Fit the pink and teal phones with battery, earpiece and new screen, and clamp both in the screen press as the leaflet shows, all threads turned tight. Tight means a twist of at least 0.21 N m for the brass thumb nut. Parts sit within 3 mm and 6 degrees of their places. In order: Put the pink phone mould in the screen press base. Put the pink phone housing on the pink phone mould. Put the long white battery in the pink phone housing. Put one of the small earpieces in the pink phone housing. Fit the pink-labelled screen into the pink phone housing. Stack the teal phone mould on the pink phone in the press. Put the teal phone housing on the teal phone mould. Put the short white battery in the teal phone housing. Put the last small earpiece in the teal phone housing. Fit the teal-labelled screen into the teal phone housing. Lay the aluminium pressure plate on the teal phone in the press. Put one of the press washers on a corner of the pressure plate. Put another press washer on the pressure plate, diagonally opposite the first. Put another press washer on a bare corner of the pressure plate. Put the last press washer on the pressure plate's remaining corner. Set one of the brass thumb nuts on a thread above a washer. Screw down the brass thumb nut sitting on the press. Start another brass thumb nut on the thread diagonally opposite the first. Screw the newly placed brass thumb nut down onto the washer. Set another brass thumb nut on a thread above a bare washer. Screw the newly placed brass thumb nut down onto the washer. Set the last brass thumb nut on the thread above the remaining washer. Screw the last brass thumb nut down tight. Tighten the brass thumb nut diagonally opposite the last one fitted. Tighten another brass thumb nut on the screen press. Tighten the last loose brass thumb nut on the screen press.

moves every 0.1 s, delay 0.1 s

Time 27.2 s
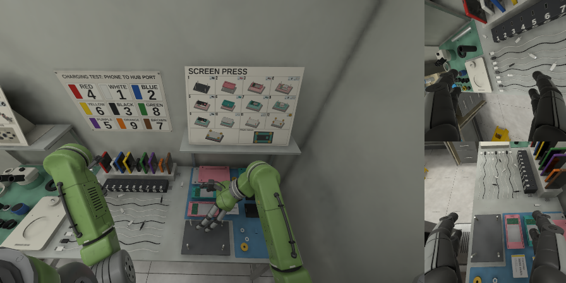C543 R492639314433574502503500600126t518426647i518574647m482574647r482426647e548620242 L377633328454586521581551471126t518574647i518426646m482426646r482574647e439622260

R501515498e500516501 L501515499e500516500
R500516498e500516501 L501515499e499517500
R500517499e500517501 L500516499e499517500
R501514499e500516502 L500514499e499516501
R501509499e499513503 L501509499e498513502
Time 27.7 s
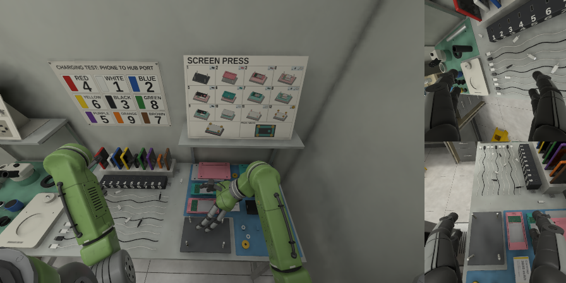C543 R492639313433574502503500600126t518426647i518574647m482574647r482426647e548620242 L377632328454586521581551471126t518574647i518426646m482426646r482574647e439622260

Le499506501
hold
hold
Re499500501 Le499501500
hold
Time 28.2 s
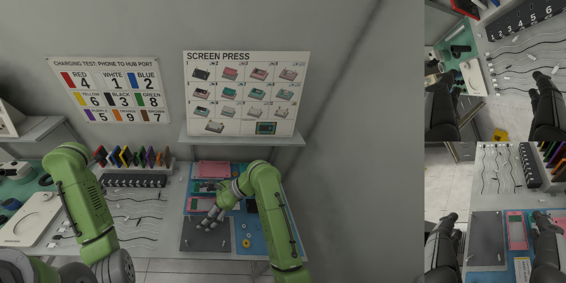C543 R492638313433574502503500600126t518426647i518574647m482574647r482426647e548620242 L377631328454586521581551471126t518574647i518426646m482426646r482574647e439622261

R501502499e499502502 L500502499e499502500
R501508499e499508501 L500508499e499508500
R500516499e500514500 L501516499e500515499
R500521499e500517499 L501520499e501518498
R501518499e500516500 L501518499e500517499
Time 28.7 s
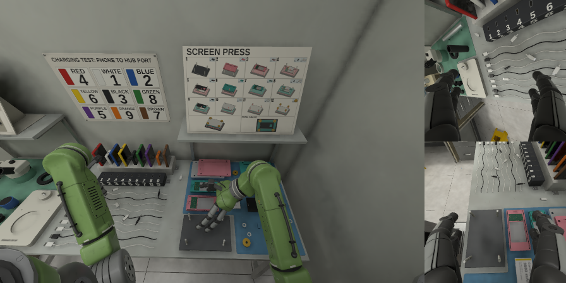C543 R492639314433574502503500600126t518426647i518574647m482574647r482426647e548620242 L377633328454586521581551471126t518574647i518426646m482426646r482574647e439622260

R501516499e500516500 L500516499e500516500
R500515499e500516501 L500514499e500515500
R500515499e500516501 L500514498e500515500
R501514499e500515501 L501514499e500516500
R501514499e500515501 L501514499e499516500
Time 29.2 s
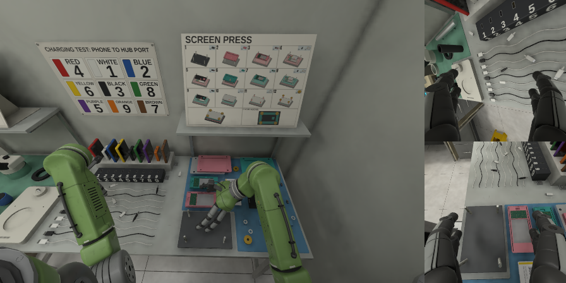C543 R492639314433574502503500600126t518426647i518574647m482574647r482426647e548621242 L377633328454586521581551471126t518574647i518426646m482426646r482574647e439622260

R501513499e500515501 L501512499e499515501
R500507499e499512503 L500507499e498510502
Re500505502
hold
hold
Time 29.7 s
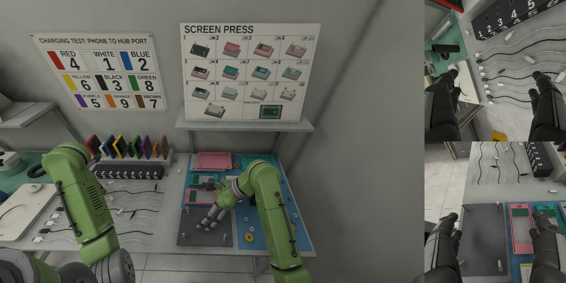C543 R492638313433574502503500600126t518426647i518574647m482574647r482426647e548620242 L377631328454586521581551471126t518574647i518426646m482426646r482574647e439622261

Re499500501 Le499501500
R501500499
hold
Rt500502500i500498500m500498500r500502500
R502497501t500505502i500492503m500492503r500508503
R503494506500500501500t500501500i500499500m500499500r500501500
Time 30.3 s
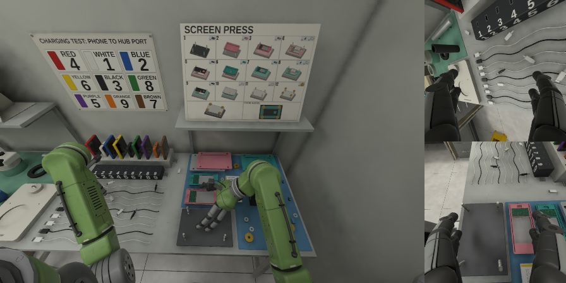C543 R492638313433574502503500600126t518427647i518573647m482572647r482428647e548620243 L377632328454586521581551471126t518574647i518426646m482426646r482574647e439622261

R506497519500500504500t500506502i500492503m500492503r500508503e498505519
R509503533500499506500t500513503i500480504m500480504r500520504e498509531 Le500498499
R511509546500500507500t500501500i500499500m500499500r500502500e499509540 Le501496498
R510513553501500506500t500505501i500491501m500491501r500509501
R509516556501500505500t500491497i500513496m500513496r500486496
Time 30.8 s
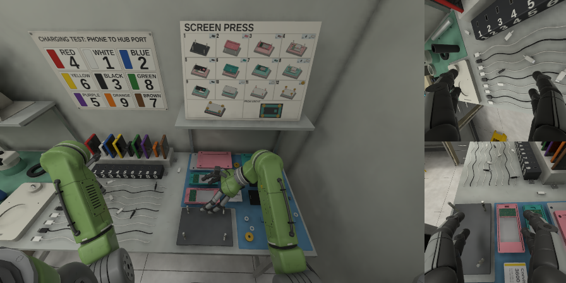C543 R496637330427568501502501600109t518436649i518560650m482560650r482440650e548621259 L377630328454586521581551471126t518574647i518426646m482426646r482574647e439619260

R507514558501501504500
R506513558501501503500
R505513558i500505498m500505498r500496498
R504510558501501499500
R503507558501502497500
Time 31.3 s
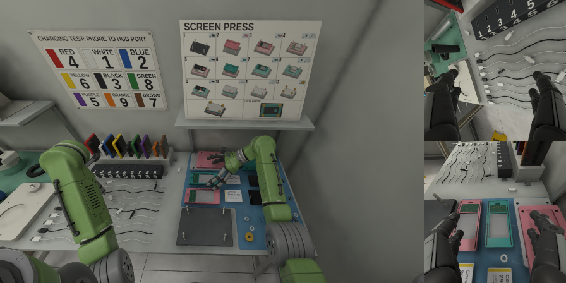C543 R499645360423564499500501600126t518429647i518571647m482571647r482429647e548615287 L377630328454586521581551471126t518574647i518426646m482426646r482574647e439619260

R503504552502502494500
R502504543502501492500
R501504527502501493500
R500504512
R500504503501502498500
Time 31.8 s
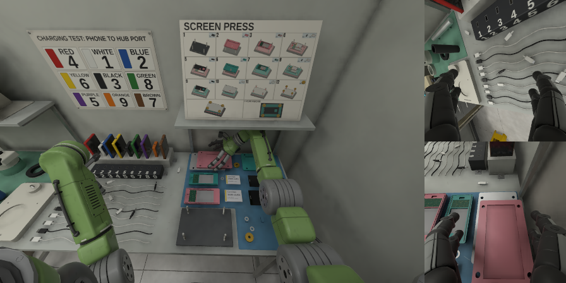C543 R500647382429571500501501600126t518428647i518571647m482571647r482429647e547603304 L377630327454586521581551471126t518574647i518426646m482426646r482574647e439619259

R500502500501501498500
hold
hold
hold
hold
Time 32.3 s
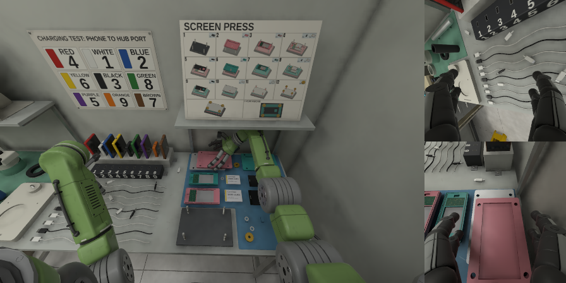C543 R500648383431572501502500600126t518428647i518571647m482571647r482429647e547604305 L377630328454586521581551471126t518574647i518426646m482426646r482574647e439619260

R501501499
R500503499
R500506499
R500508499500501501500
R501507499
R501504499
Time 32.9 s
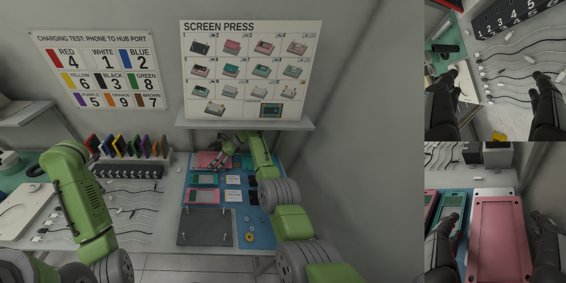C543 R500652383430572501502500600126t518428647i518571647m482571647r482429647e547605304 L377630328454586521581551471126t518574647i518426646m482426646r482574647e439619260

R501502499
hold
Rr500499500
R500500498r500498500
hold
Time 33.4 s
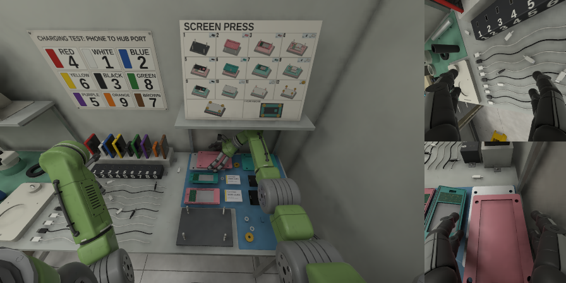C543 R500652383430572501503500600126t518428647i518571647m482571647r482430647e547605305 L377630328454586521581551471126t518574647i518426646m482426646r482574647e439619260

hold
hold
hold
hold
Rr500499499
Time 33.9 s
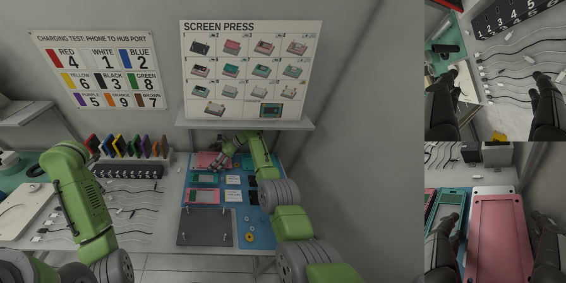C543 R500652383430572501502500600126t518428647i518571647m482571647r482429647e547605305 L377630328454586521581551471126t518574647i518426646m482426646r482574647e439619260

hold
hold
Rt500506500i500494500m500494500r500505500
Rt500511500i500489500m500489500r500511500
Rt500511500i500488500m500488500r500513500
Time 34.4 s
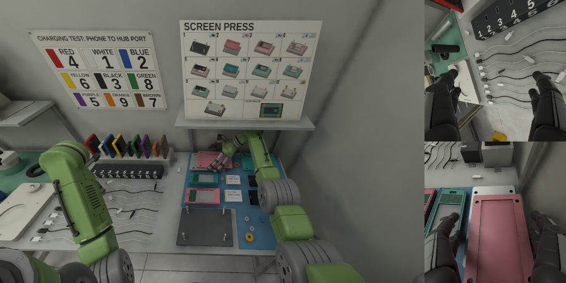C543 R500653383430572501502501600120t518432647i518568647m482568647r482430646e547605305 L377630328454586521581551471126t518574647i518426646m482426646r482574647e439619260

Rt500509500i500490500m500503500r500498500
Rt500506500i500496500
Rt500497501i500495501m500492501r500510502
R501499499t500508502i500477501m500467501r500533501
Rt500525501i500455495m500445495r500555495
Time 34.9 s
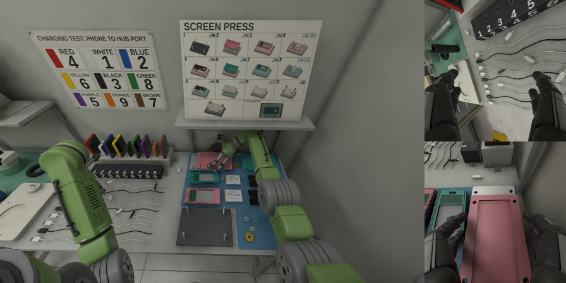C543 R500652383430572502502500600098t518441648i518555647m482562647r482436647e547605304 L377630328454586521581551471126t518574647i518426646m482426646r482574647e439619260

Rt500539497i500444486m500436487r500566487
Rt500527497i500462489m500440488r500562489
Rt500479498i500538503m500496499r500507500
Rm500496499r500508500
Rm500494499r500509500
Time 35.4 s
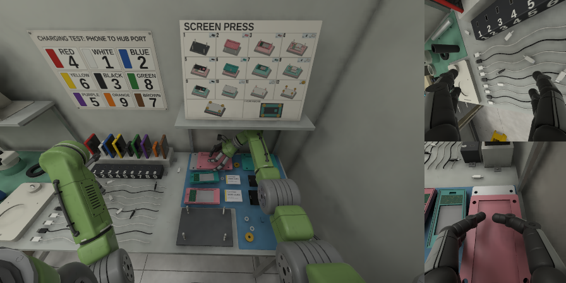C543 R500652383430572502503500600046t518461648i518523646m482561646r482438646e547605305 L377630328454586521581551471126t518574647i518426646m482426646r482574647e439619260

Rm500492500r500511500
Rm500490501r500512501
Rm500489501r500513501
Rm500488502r500514502
Rm500487502r500516502
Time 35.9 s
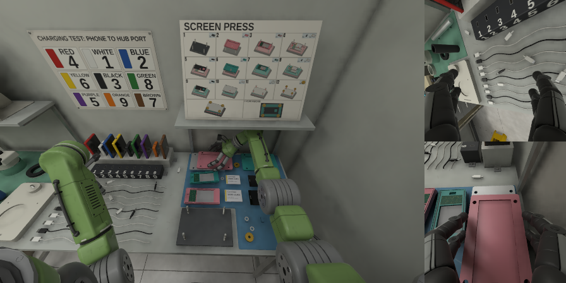C543 R500652383430572502503500600095t518444646i518556647m482561645r482438645e547605304 L377630328454586521581551471126t518574647i518426646m482426646r482574647e439619260

R501498499m500486502r500517502
Rm500485502r500518502
R501499499m500484502r500519502
Rm500483502r500520502
Rm500481502r500521502
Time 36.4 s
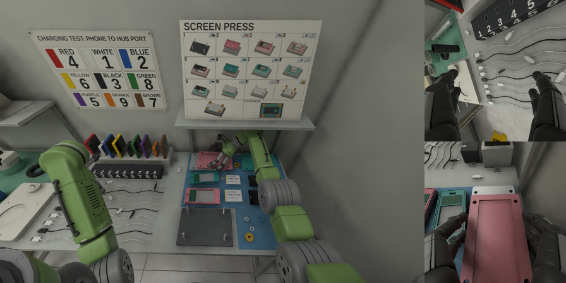C543 R500652383430572502503500600095t518444646i518556647m482562645r482439645e547605304 L377630328454586521581551471126t518574647i518426646m482426646r482574647e439619260

Rm500480502r500522502
R501496499m500479502
R500492496m500478502r500523502
R497490485501500502500m500477503r500524502
R494489471500499503500m500476503r500525502
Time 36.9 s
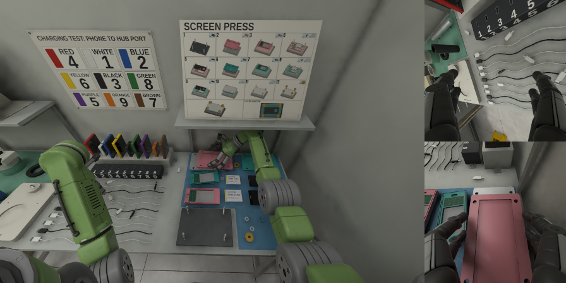C543 R499650380429571502503500600095t518444646i518556647m482562645r482440646e547606301 L377630327454586521581551471126t518574647i518426646m482426646r482574647e439619259

R491490456500499504500m500474502r500526502e499525462
R488490446500499505500m500473502e499529453
R487489440499499504500m500471501r500527501
R488485440m500470501r500528501
R490481441m500469501
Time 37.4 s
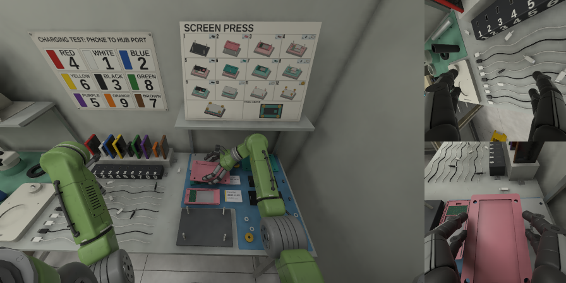C543 R493645354426567503503499600095t518444646i518556647m482562646r482440646e546620277 L377631328454586521581551471126t518574647i518426646m482426646r482574647e439620260

R491479442499498499500m500468501r500529501
R492479441499498497500m500467500r500530500
R494481440499498496500m500466500r500531500
R497485439499498496500m500465500r500532500e503503457 Le500499500
R498490439498499496500m500465499r500533500
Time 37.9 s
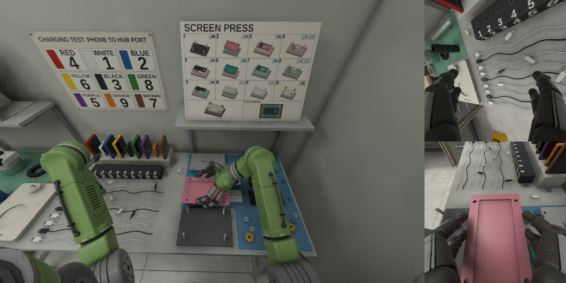C543 R490635324430571502502499600095t518444646i518556647m482561646r482440646e547621252 L377630328454586521581551471126t518574647i518426646m482426646r482574647e439619260

R499498445498499496500m500464499 L501499499
R500504455m500463499r500534499
R500508471499498499500m500462499r500535499
R500508486m500461498r500536499
R500506494m500460498r500537499
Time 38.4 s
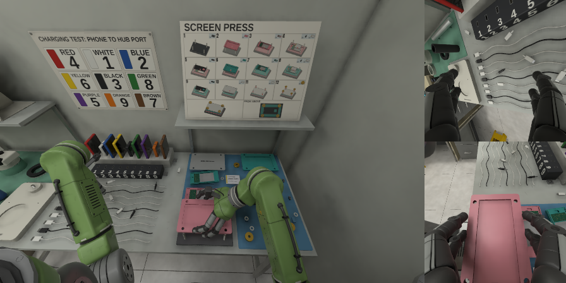C543 R490636305433574501502500600095t518444646i518556647m482561646r482439646e550622236 L377630328454586521581551471126t518574647i518426646m482426646r482574647e439619260

Rm500459498r500538498
hold
Rm500458498r500539498
Rr500540497
Rm500457497
Rr500541497
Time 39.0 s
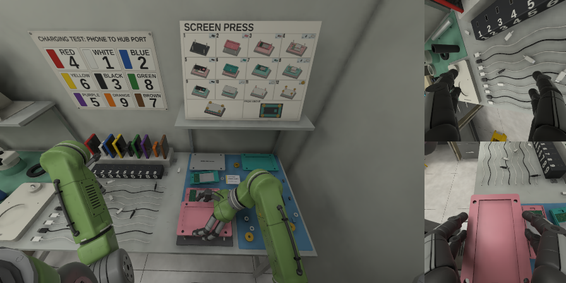C543 R490637304432574500501500600095t518444646i518556647m482561646r482439646e550622236 L377630328454586521581551471126t518574647i518426646m482426646r482574647e439619260

Rm500456497
R501500499r500542498
R501501499m500455497
R501502499500500499500r500543497
R500502498m500454497r500544497
R500502498
Rr500545497
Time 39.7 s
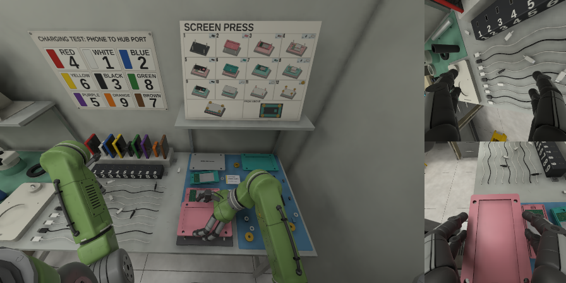C543 R490638304433574500501501600095t518444646i518556647m482561646r482440646e550623235 L377630328454586521581551471126t518574647i518426646m482426646r482574647e439619260

hold
Rr500546497e500508502 Le499503502
hold
hold
hold
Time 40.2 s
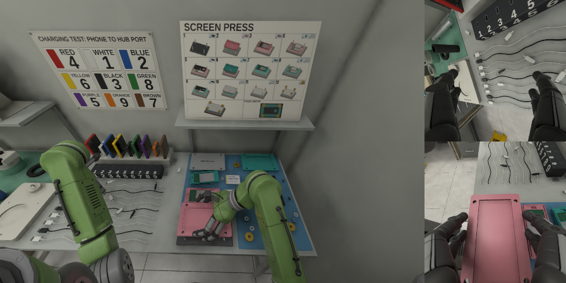C543 R490639304433574500501500600095t518444646i518556647m482561646r482440646e550624236 L377630328454586521581551471126t518574647i518426646m482426646r482574647e439620260

R501500499500501500500
hold
R501501499
R500502499
R500502499
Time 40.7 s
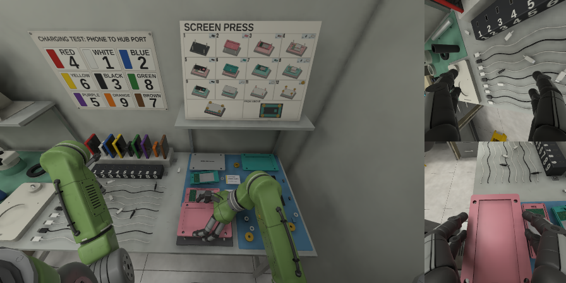C543 R490639304433574501502501600095t518444646i518556647m482561646r482440646e550624235 L377630328454586521581551471126t518574647i518426646m482426646r482574647e439620261

R500502499
R501503499
R501504499
hold
hold
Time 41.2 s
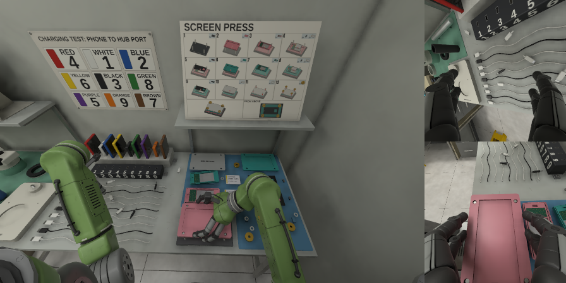C543 R490641304433574501502501600095t518444646i518556647m482561646r482440646e550625235 L377630328454586521581551471126t518574647i518426646m482426646r482574647e439620261

hold
R501503499
R501508499
R500513499
R500515499
R501515499
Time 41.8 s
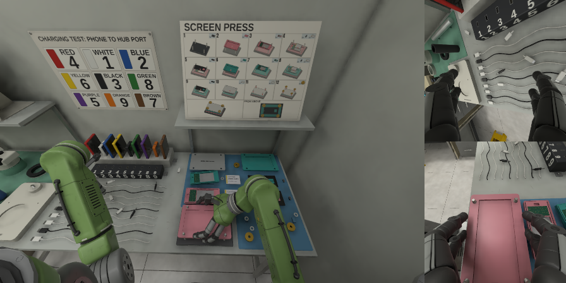C543 R490645304433574501502501600095t518444646i518556647m482561646r482440646e550627234 L377630328454586521581551471126t518574647i518426646m482426646r482574647e439620261

R501515499
R501512499
R501507499
R501503499
hold
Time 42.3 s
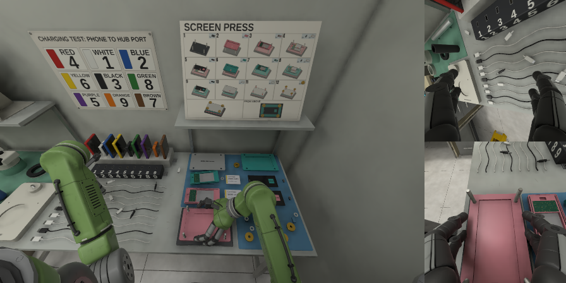C543 R490652304433574501502501600095t518444646i518556647m482561646r482440646e551628232 L377630328454586521581551471126t518574647i518426646m482426646r482574647e439620261

hold
hold
Rt500495500i500505500m500458499r500542499
Rt500490500i500511500m500463503r500536503
Rt500487500i500513500m500468505r500531505e500505500
Rm500470506r500529506
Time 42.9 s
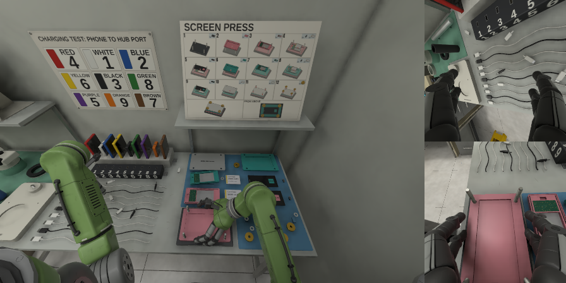C543 R490652304433574501502501600114t518435647i518565647m482561648r482439648e551629233 L377630328454586521581551471126t518574647i518426646m482426646r482574647e439620261

Rm500471505r500528505
Rm500473504r500526504
Rm500475503r500525503
R499500499m500477502r500523502
Rm500479502r500521502
Rm500480502r500520502
Rm500482502r500518502
Rm500484501r500516501
Rm500485501r500514501
Rm500487501r500513501
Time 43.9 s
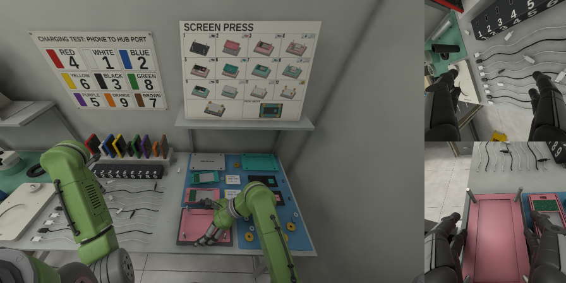C543 R490652304433574501502500600123t518430646i518570647m482561649r482438649e551629233 L377630328454586521581551471126t518574647i518426646m482426646r482574647e439620261

R500498499m500489501r500511501
R500495499m500490501r500510501
R500494499m500492501r500508501
R500494499m500493501r500507501
R500494499m500495501r500505501
R500495499m500496501r500504501
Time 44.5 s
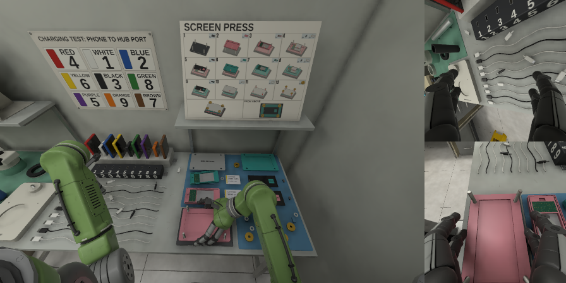C543 R490650304433574501502501600123t518430646i518570647m482562649r482438648e550628233 L377630328454586521581551471126t518574647i518426646m482426646r482574647e439620261

R500497499m500498500r500503501
Rm500499500r500501500
Rm500500499r500501500
Rm500501500r500499500
Rm500504499r500496499
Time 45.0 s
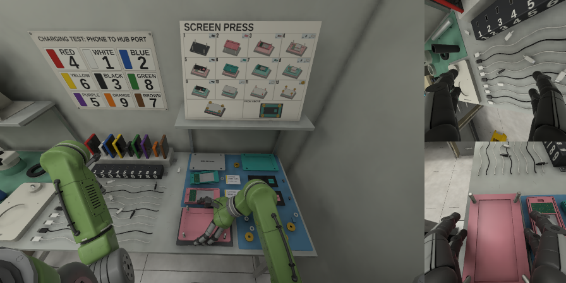C543 R490649304433574501502501600123t518430646i518570647m482562648r482438648e551628233 L377630328454586521581551471126t518574647i518426646m482426646r482574647e439620261

Rm500506499r500494499
R501502499m500506499r500494499
R501504499r500496499
R501505499
R500505499
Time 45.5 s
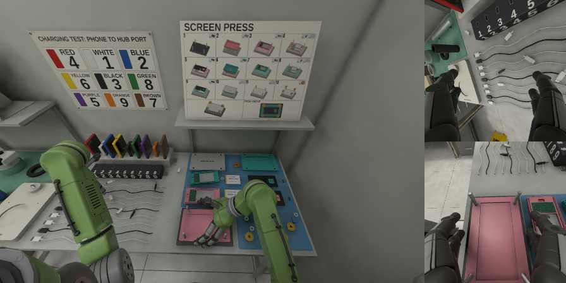C543 R490650304433574501502501600123t518430646i518570647m482569647r482431647e551628233 L377630328454586521581551471126t518574647i518426646m482426646r482574647e439620261

R500503500
hold
R501500499
hold
hold
hold
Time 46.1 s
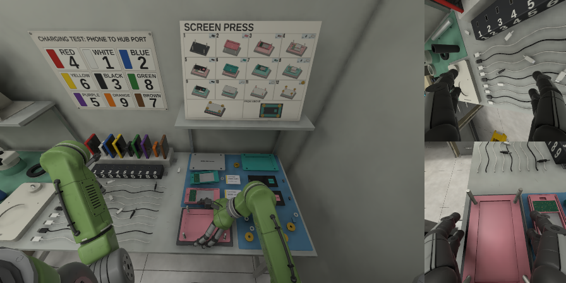C543 R490651304433574501502501600123t518430646i518570647m482570647r482430647e551629233 L377630328454586521581551471126t518574647i518426646m482426646r482574647e439620261

R500500499m500506499r500495499
hold
Rm500505499r500495499
Rr500497499
Rm500501500r500498500
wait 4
R500495502t500505500i500495500m500492501r500508501
R500491506501500499500t500511500i500489500m500486501r500513501
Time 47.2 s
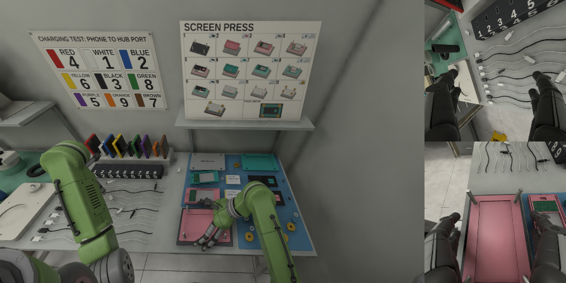C543 R490651304433574501502501600121t518431647i518569647m482575646r482425646e550629233 L377630328454586521581551471126t518574647i518426646m482426646r482574647e439620261

R498488519500500496500i500488500m500487500r500513500
R496488533500500494500t500507500i500489500m500489500r500511500
R494490546500500491500t500504500i500489500m500489500r500511500e484490552
R493494551500500489500t500504500i500489500m500488500r500511500e482488556
R492497547500500490500t500505500i500489500m500489500r500511500e482487549
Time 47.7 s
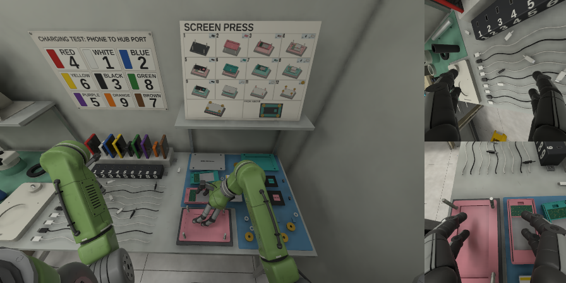C543 R488646323443582500501501600091t518444647i518550647m482554647r482445647e544624254 L377630328454586521581551471126t518574647i518426646m482426646r482574647e439620261

R493499537501500492500t500506500i500489500m500489500r500511500e485489538
R496502521501500495500t500508500i500495500m500489500r500511500e491495521
R498505508501501498500t500508500i500495500m500496500r500504500e496500507
R500504502501501499500t500509500m500495500r500505500e499504501 Le500499501
R501502500t500504500i500499500m500499500r500501500
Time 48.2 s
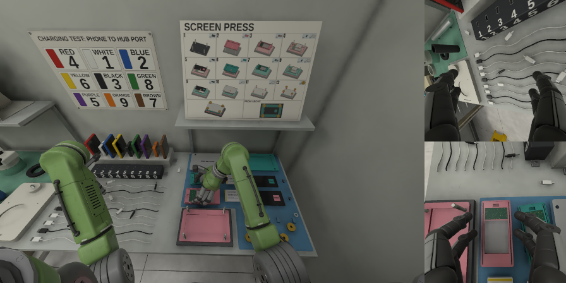C543 R485648334450586500501501600069t518455647i518541647m482542647r482457647e540621265 L377630328454586521581551471126t518574647i518426646m482426646r482574647e439620260

R501500500t500506500i500485498m500484498r500516498
Rt500501500i500499500m500498500r500502500
Rt500507499i500492499m500491499r500509499
Rt500501500i500507501m500506501r500495501
Rt500501500i500505500r500496500
